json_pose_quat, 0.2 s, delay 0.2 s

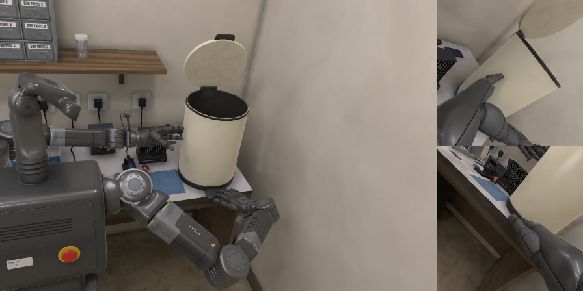R 196 -621 741, 31 9 -95, 91 27 32, 21, tips 55 104 75, 27 134 106, 6 146 109, -18 136 105, -40 123 85. L 358 -435 994, -60 -80 -8, -80 59 9, 96, tips 15 12 123, 26 -138 104, 5 -152 103, -15 -131 110, -34 -117 93. Camera -642 -104 1683, 75 -38 -54, -35 -92 15
{"right": {"position": [0.196, -0.621, 0.741], "rotation": [0.097, 0.590, 0.791, 0.128], "gripper": 0.021, "thumb": [0.055, 0.104, 0.075], "index": [0.027, 0.134, 0.106], "middle": [0.006, 0.146, 0.109], "ring": [-0.018, 0.136, 0.105], "little": [-0.040, 0.123, 0.085]}, "left": {"position": [0.358, -0.435, 0.994], "rotation": [0.620, 0.358, -0.641, 0.277], "gripper": 0.096, "thumb": [0.015, 0.012, 0.123], "index": [0.026, -0.138, 0.104], "middle": [0.005, -0.152, 0.103], "ring": [-0.015, -0.131, 0.110], "little": [-0.034, -0.117, 0.093]}}

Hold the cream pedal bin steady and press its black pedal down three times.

{"right": {"position": [0.197, -0.621, 0.763], "rotation": [0.089, 0.591, 0.793, 0.119], "gripper": 0.022, "index": [0.027, 0.142, 0.099], "middle": [0.005, 0.140, 0.113], "ring": [-0.018, 0.142, 0.100], "little": [-0.040, 0.122, 0.086]}, "left": {"position": [0.353, -0.436, 0.994], "rotation": [0.626, 0.350, -0.643, 0.268], "index": [0.026, -0.137, 0.104], "middle": [0.003, -0.149, 0.106], "ring": [-0.016, -0.131, 0.110], "little": [-0.035, -0.118, 0.092]}}
